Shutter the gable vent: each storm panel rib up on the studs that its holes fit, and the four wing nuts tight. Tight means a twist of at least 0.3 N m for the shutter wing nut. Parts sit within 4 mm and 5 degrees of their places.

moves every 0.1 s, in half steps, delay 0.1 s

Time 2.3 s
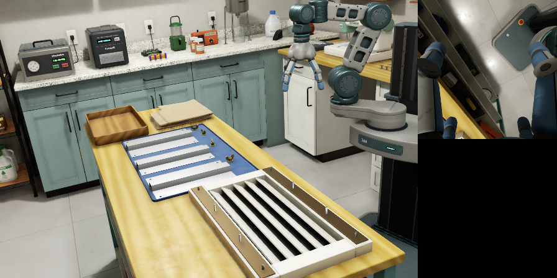C522 R584609646500600500559500420160t500407658i593500658m500593658r407500658e654552652

hold
R500494500e500494500
R500480500e500480500
R500464500e499464502
R500452500e500456510
R500448500e500452513
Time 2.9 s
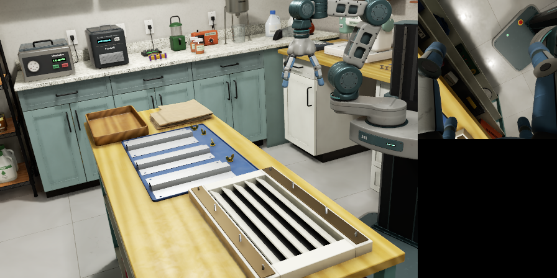C522 R583603646500600500559500420160t500407658i593500658m500593658r407500658e654549652

R500452500e500454503
R500466500e501462486
R501484498e501480486
hold
hold
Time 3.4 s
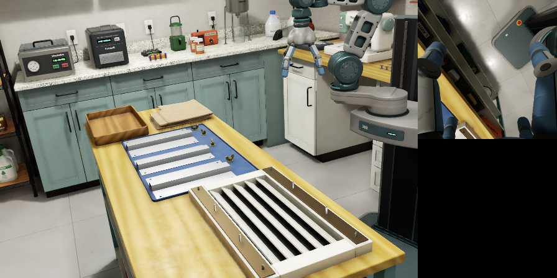C522 R584595646500600500559500420160t500407658i593500658m500593658r407500658e654538652

hold
hold
B503500500
B513500498
B527500496
B540500494
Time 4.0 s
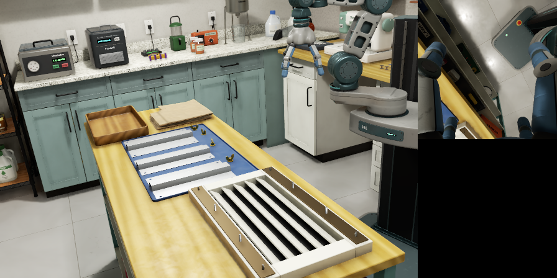C522 R582595645500600500559500419160t500407658i593500658m500593658r407500658e652539650

B550500493
B557500492
B559499492
B556499492
B549500494
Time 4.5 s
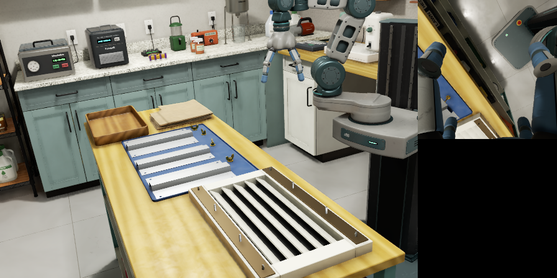C522 R560595631500600500557500418160t500407658i593500658m500593658r407500658e630539635

B539500497
B526500497
B512500497
B507500490
B513500474
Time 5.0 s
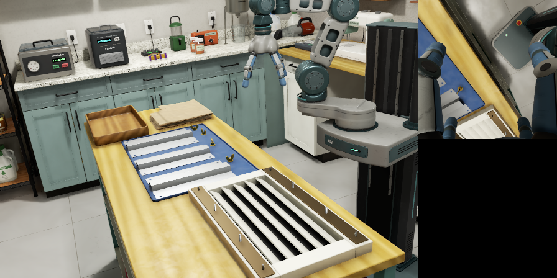C522 R545595622500600500556500417160t500407658i593500658m500593658r407500658e615539625

B523499455
R496502499 B529498444
B530498442
R500500503 B526499451
B519499465
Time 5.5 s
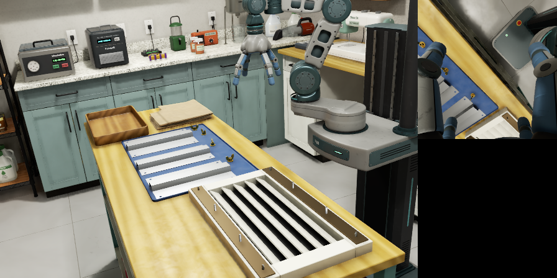C522 R538595631500600500542500409160t500407658i593500658m500593658r407500658e608539622

B510500483
R503498500
hold
hold
R498500499
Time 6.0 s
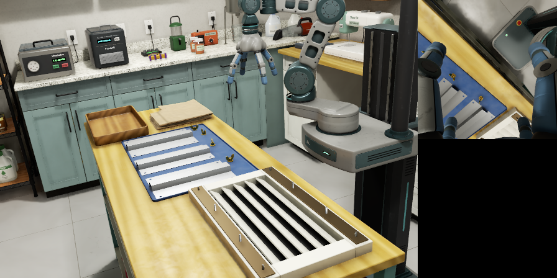C522 R535595634500600500535500407160t500407658i593500658m500593658r407500658e604539621

hold
hold
hold
R484508495500508500500t500509500i491500500m500491500r509500500e481508457
R464518487500518500500t500512500i488500500m500488500r512500500e458510421
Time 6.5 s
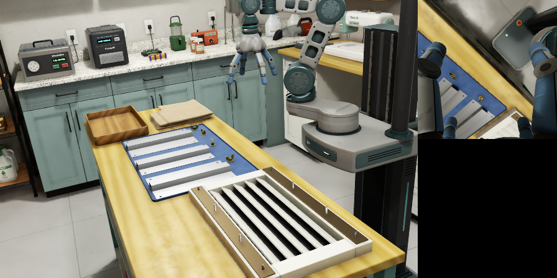C522 R534595634500600500535500406160t500407658i593500658m500593658r407500658e604539621

R440530473500522500500t500511500i489500500m500489500r511500500e441498433
R428534468500522500500t500511499i490500499m500490499r510500499e435484466
R418540471502522501500t500511500i489500500m500489500r511500500e428476494
R408546468502522501500t500511500i489500500m500489500r511500500
R406548464502522501500t500512500i489500500m500489500r511500500
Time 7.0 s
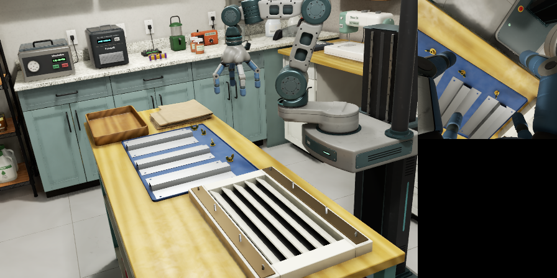C522 R517604628500600499516499401131t500426658i576500658m500576658r424500658e588536610

R408548465502522501500t500511500i489500500m500489500r511500500
R408548465502522501500t500511500i489500500m500489500r511500500
R405548465500522503500t500512500i489500500m500489500r511500500
R405548465500522503500t500512500i489500500m500489500r511500500
R406548467500522503500t500505500i489500500m500489500r511500500
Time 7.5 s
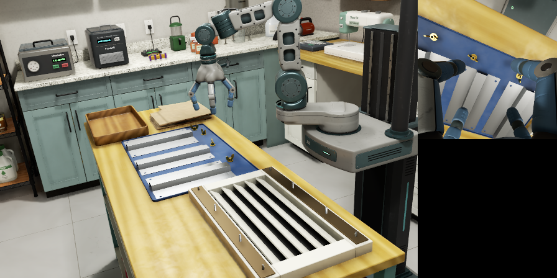C522 R493616619501600500496500400098t500444658i560500658m500560658r440500658e564533609

R408548465500522503500t500505500i495500500m500495500r505500500
R408548465500522503500i495500500m500495500r505500500
R408550465500520503500t500505499i495500499m500495499r505500499
R409552466500520503500t500510498i485500497m500485497r515500497
R415556468500522503500t500499500i498500500m500498500r502500500
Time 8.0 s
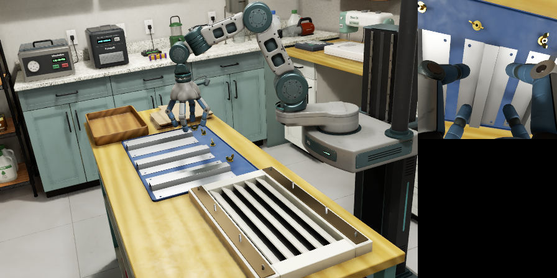C522 R469629610501600500477500403080t500451657i550500657m500550657r450500657e538538606

R426560472500522503500
R445562479499522502500t500495501
R464556487499520502500
R481542495500512503500
R492528497m500501500r499500500
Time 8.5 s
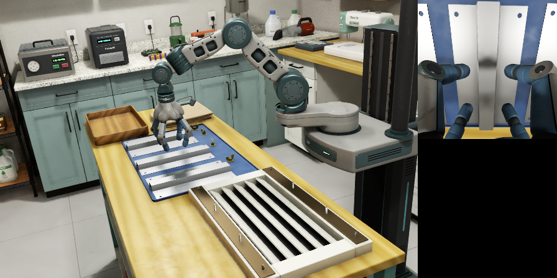C522 R454644604501600500460500409080t500450657i549500658m500549658r451500658e521549602

R498514499
hold
hold
hold
R500514500
R500528500
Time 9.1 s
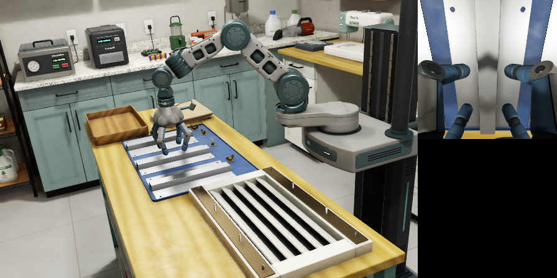C522 R454647604500600500459500409080t500450657i549500658m500550658r450500658e519551602

R500536500
R500536500t500505500i495500500m500495500r505500500
R501530498
R501520498t500505500i495500500m500495500r505500500
R500510500t500505500i494500500m500494500r506500500
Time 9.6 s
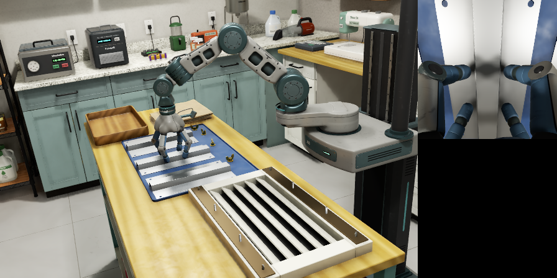C522 R454655604500600500459500409074t500454657i546500658m500547658r453500658e516553602

Rt500505500i494500500m500494500r506500500
Rt500505500i494500500m500494500r506500500
Rt500505500i494500500m500494500r506500500
Rt500505500i499500500m500494500r506500500
Rt500506498i490500497m500490497r510500497
Rt500518493i470500488m500471488r528500488
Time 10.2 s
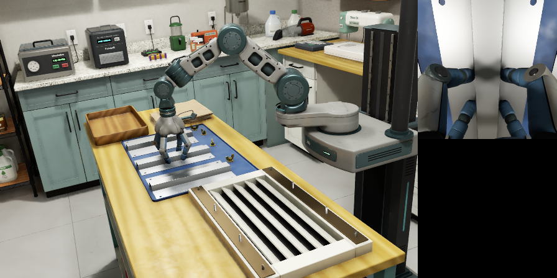C522 R454656604500600500459500409059t500462658i540500658m500539658r461500658e516554602

Rt500529486i454500475m500455475r544500475
Rt500532484i451500471m500452471r547500471
Rt500530485i453500471r546500472
hold
hold
hold
R501498498
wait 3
R500480500
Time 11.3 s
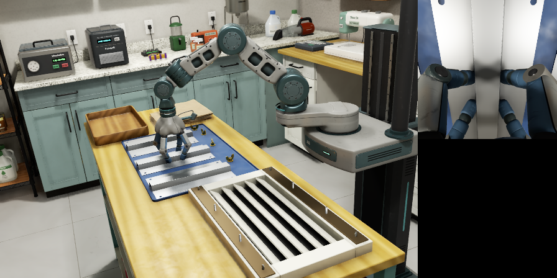C522 R454656604500600500459500409053t500465656i536500657m500536657r464500657e516554602

R500460500
R502436494
R510420485
R525426456
R542446428
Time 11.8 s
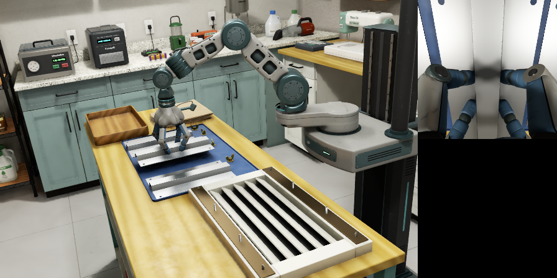C522 R454644603500600500459500409053t500465656i536500657m500537657r464500657e521549601

R554472410
R557490402
R558498401
R558498401
R558498401
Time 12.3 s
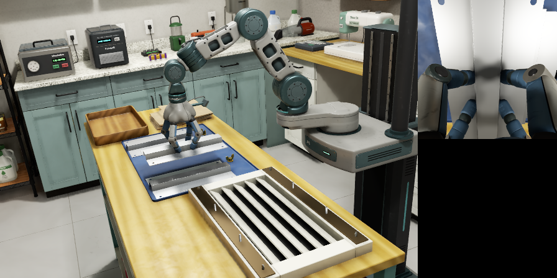C522 R468637580499600500459500409053t500465656i536500657m500537657r464500657e532541590

R557498402
R558498401
R558498401
R558498401
R557498402
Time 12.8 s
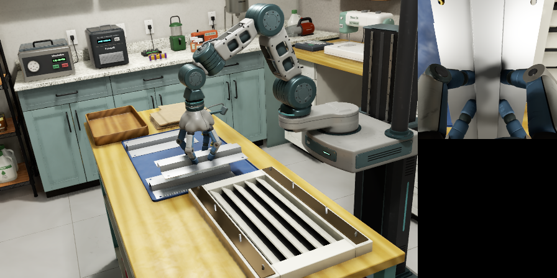C522 R483637554499600500459500409053t500465656i536500657m500537657r464500657e542538578

R557498402
R557498402
R557498402
R558498401
R560498402
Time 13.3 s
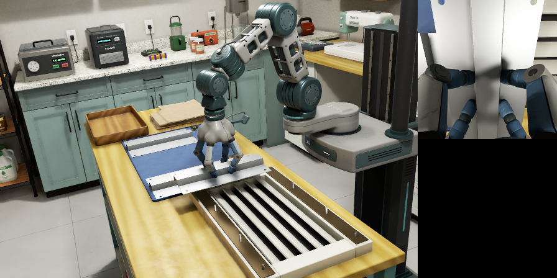C522 R498637529500600500459500409053t500465656i536500657m500537657r464500657e549537566

R559498404
R557498402
R557498400
R558500401
R559498404t500529486i453501471m501453471r545501472
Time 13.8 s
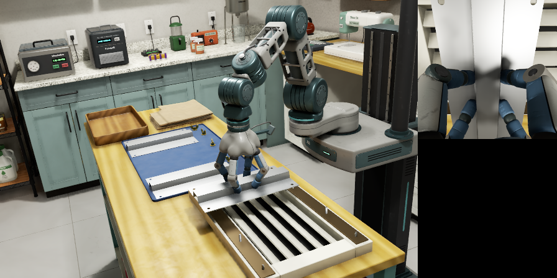C522 R513637502500600500459500409053t500465656i536500657m500537657r464500657e554539552

R557498402
R557498402
R557498402
R555498405
R550500415
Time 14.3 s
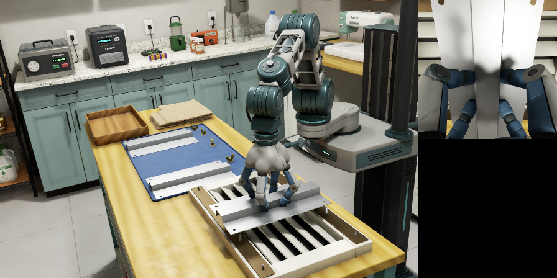C522 R528637477500600501459501409053t500465656i536500657m500536657r464500657e560544535

R544504425
R536510439498498499500
R526514454
R516516474
R506514489
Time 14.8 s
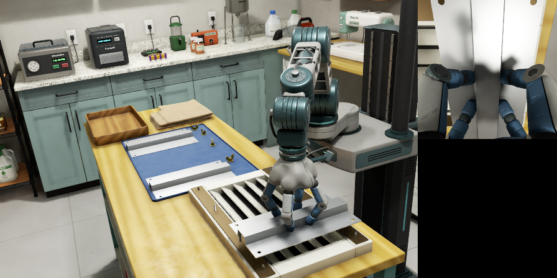C522 R539640458500600501460501408053t500465656i536500657m500536657r464500657e564551522

R501508498t500528487i453501471m501453471r545501473
R500502500
hold
hold
R500502503499500502500
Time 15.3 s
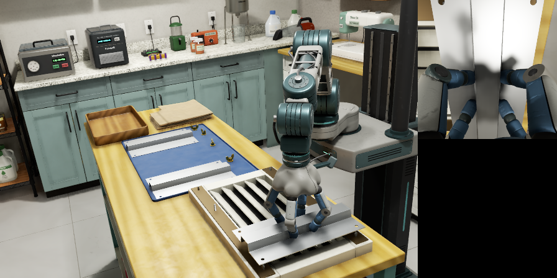C522 R540642457500600500460500408053t500465656i536500657m500536657r464500657e564552520

R500506503
R500508503
R500508500i453501471m501453471r545501473
R500512500i453501471m501453471r545501473
R500514500i453501471m501453471r545501473
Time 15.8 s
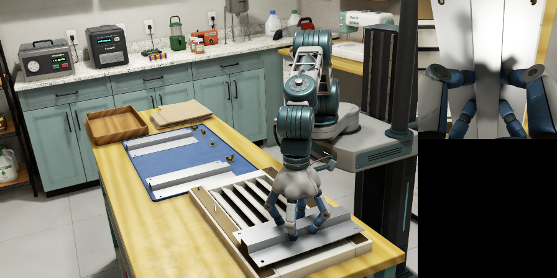C522 R540644457500600500460499408053t500465656i536500657m500536657r464500657e564552520

R500516500i453501471m501453471r545501473
R500516500i453501471m501453471r545501473
R502512501i453501471m501453471r545501473
R502508501i453501471m501453471r545501473
Ri453501471m501453471r545501473
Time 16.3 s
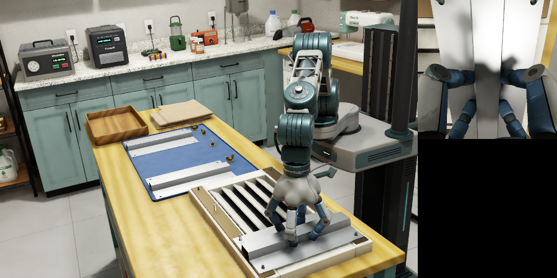C522 R540648457500600500460500408053t500465656i536500657m500536657r464500657e564554519

Ri453501471m501453471r545501473
Ri453501471m501453471r545501473
Ri453501471m501453471r545501473
Ri453501471m501453471r545501473
Ri453501471m501453471r545501473
Ri453501471m501453471r545501473
R500500500i453501471m501453471r545502473
Ri453502471m501453471r545502473
Ri453502471m501453471r545502473
Ri453502471m501453471r545502473
Ri453502471m501453471r545502473
Ri453502471m501453471r545502473
R500502503t500515495i474501489m501474489r525501490
R500498503t500501500i500500501m500499500r501500500
Rt500498500i502500500m500502500r498500500
Rt500496500i504500500m500504500r496500500
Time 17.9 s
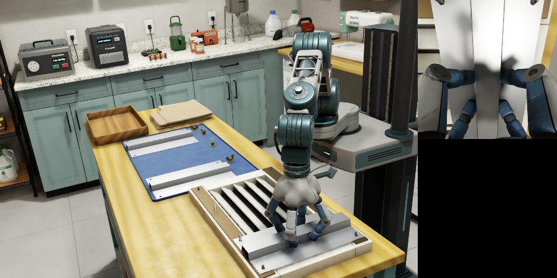C522 R540649457500600499460499408055t500464656i537500657m500537657r463500657e564554519

Rt500489500i511500499m500511500r489500500
Rt500486501i513500500m500513500r487500500
Ri511500500r488500500
Rt500496501i504500500m500504500r495500500
R500496500
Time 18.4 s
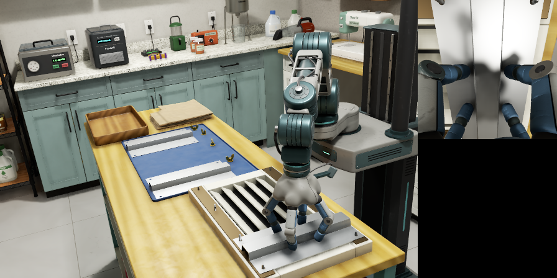C522 R540649457500600500460499408081t500450657i550500657m500550657r451500657e564554519

R500480500t500502500i499500500m500499500r501500500
R498462503t500501500
R485448522
R470446545
R454462571501500498500
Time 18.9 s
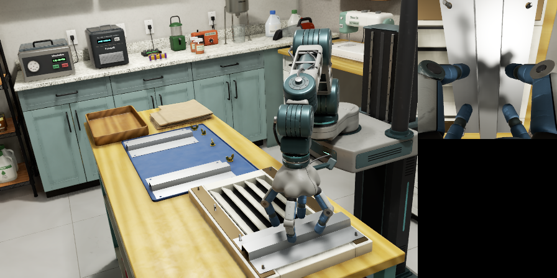C522 R539642458499600499460499408081t500450657i550500657m500550657r450500657e564551522

R444484586
R439498592
R439500592
R439498592
R439500592
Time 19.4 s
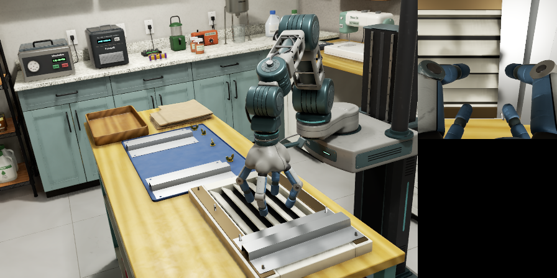C522 R525637480500600499460500408081t500450657i550500657m500550657r450500657e558543538

R439500592
R439500592
R441500591
R439500590502502501500
R438500591
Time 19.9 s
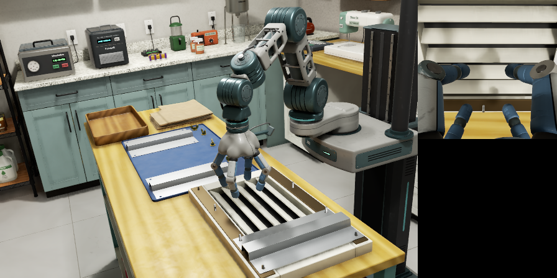C522 R510637504500600500460500408081t500450657i550500657m500550657r450500657e552539553

R439498592
R439500592
R439500592
R439500592
R441500591
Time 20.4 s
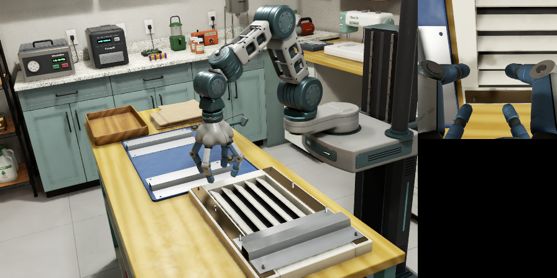C522 R493637528500600500459500409081t500450657i550500657m500550657r450500657e546539565

R441500591
R441502591
R443510588
R447518580500502500500
R459532562
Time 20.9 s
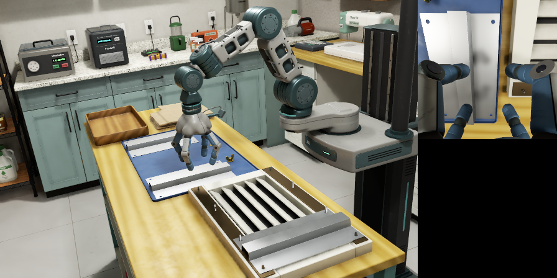C522 R478638552500600500459500409081t500450657i550500657m500550657r450500657e538540576

R472540542
R487538520
R495528506
R500514500
hold
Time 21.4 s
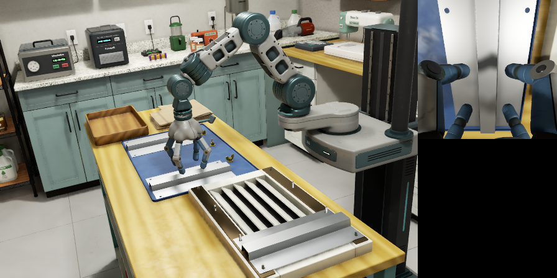C522 R471646562500600500459500409081t500450657i550500657m500550657r450500657e530544580

hold
R500500500
hold
R500506500
R500518500
R500530500
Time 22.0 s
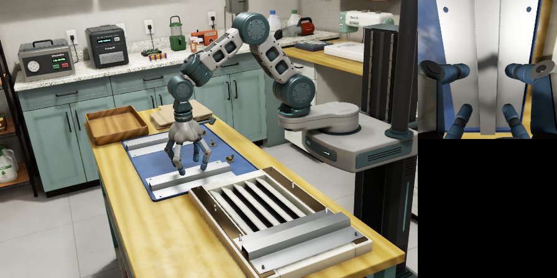C522 R471647562500600500459500409081t500450657i550500657m500550657r450500657e530544580

R500538500
R500534500t500505500i495500500m500495500r504500500
R500526500
R500514500t500505500m500495500r505500500
Rt500505500i495500500m500495500r504500500
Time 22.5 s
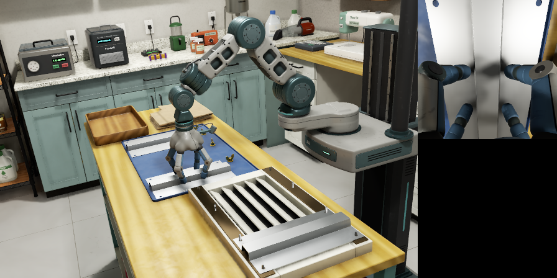C522 R471655562500600500459500409075t500453658i547500657m500547657r452500657e526547579

Rt500505500i495500500m500495500r504500500
Rt500505500i495500500m500495500r504500500
Rt500505500i495500500m500495500r504500500
Rt500505500i495500500m500495500r504500500
Rt500501500i495500500m500499500r504500500
Ri501500500r504500500
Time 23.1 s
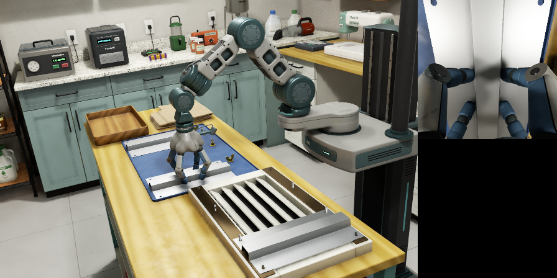C522 R471656562500600500459500409060t500461658i540500658m500540658r459500657e526547578

Rt500499500i501500500r504500501
Rt500508498i490500497m500489497r508500498
Rt500521492i469500488m500470488r527500489
Rt500532485i453500475m500454476r542500477
Rt500533483i452500471m500452471r546500472
Rm500453472r545500473
Rt500531485
Rr544500474
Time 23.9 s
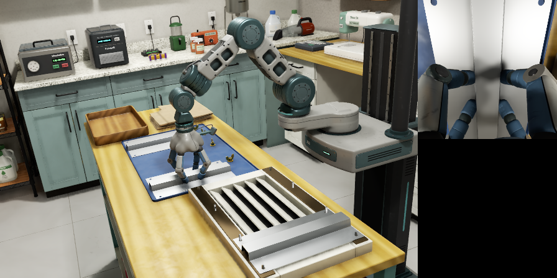C522 R471656562500600500459500409053t500465656i536500657m500536657r465500656e526547579

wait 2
R500484500
R501466498
R502440497
R512422492
R532424472
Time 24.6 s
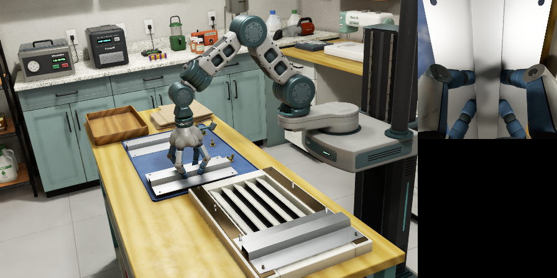C522 R472650561500600500459500409053t500465656i536500657m500536657r465500656e529544579

R554440451
R572466435
R579486430500498500500
R582498429
R582498429
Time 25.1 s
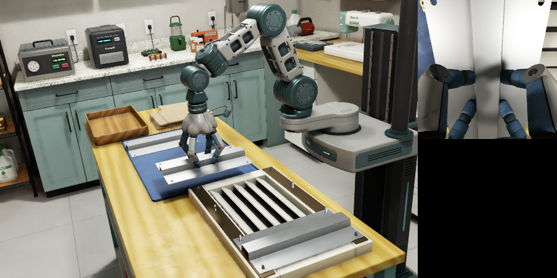C522 R486637549499600500459500409053t500465656i536500657m500536657r465500656e543538576

R580498428
R578498431
R570502438
R561504446
R548508459
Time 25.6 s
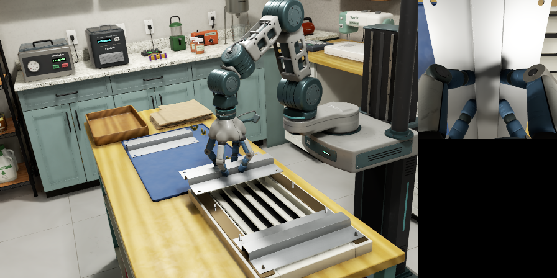C522 R506638531499600500459500409053t500465656i536500657m500536657r465500656e555535569

R535512469m501454472r544500473
R521516483m501454472
R509514492m501454472
R504508498m501454472
R502502501500498500500m501454472
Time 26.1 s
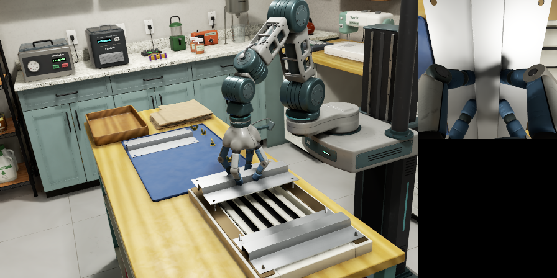C522 R514642523500600500459500409053t500465656i536500657m500536657r465500656e557535565

R500498500m502454472
Rm502454472
Rm502454472
R500498500498500499500m502454472
R499502502m502454472
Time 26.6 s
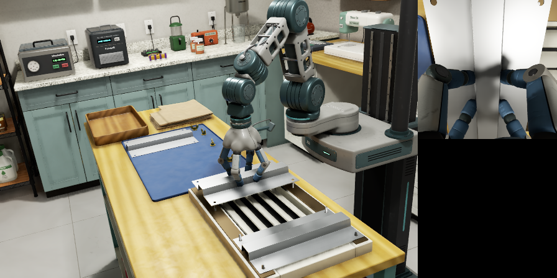C522 R514642523500600500460500408053t500465656i536500657m500536657r465500656e557535565

R499504502498502499500m502454472
R502506501m502454472
R502510501t500530486m502454472
R500512500m502454472
R500514500m502454472
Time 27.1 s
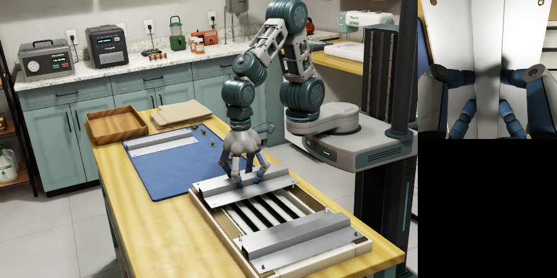C522 R515645524501600499460500409053t500465656i536500657m500536657r465500656e556536564

R500516500m502454472
R500514500m502454472
R500510500m502454472
R502506501m502454472
Rm502454472
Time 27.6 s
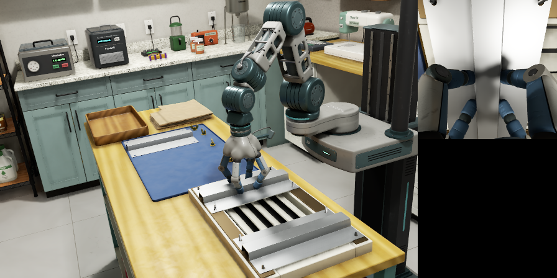C522 R514649523501600499460499409053t500465656i536500657m500536657r465500656e554537562

Rm502454472
Rm502454472
Rm502454472
R500500500t500523491i463500481m502463482r535500482
R500498500t500508498i486500496m501487496r513500496
R500496500t500499500i501500500m500501500r499500500
Rt500497500i503500500m500503500r497500500
Rt500495500i505500500m500505500r495500500
Rt500488500i512500500m500512500r488500500
Rt500486500i513500500m500513500r486500500
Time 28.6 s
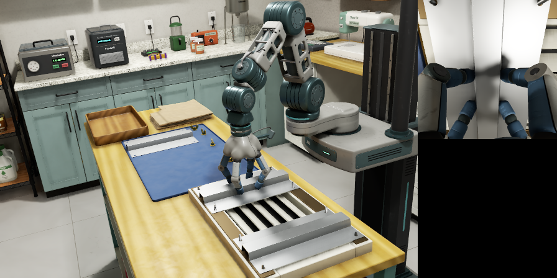C522 R514648523500600499460499409062t500460657i541500657m500541657r460500657e554536562

Rt500491500i509500500m500508500r490500500
Rt500497500i503500500m500503500r496500500
R499488502t500501501r500500501
R499468502i499500500
R492452517
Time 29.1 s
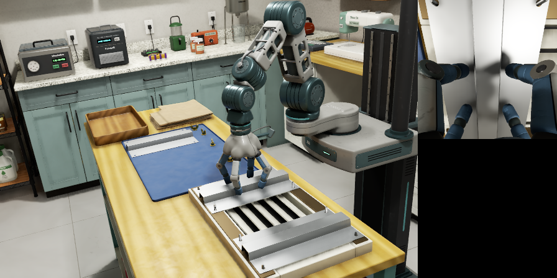C522 R514646523501600499460499409082t500450657i551500657m500550657r450500657e554536563

R478446544502500501500
R463456573
R454478591
R448494601
R445500605
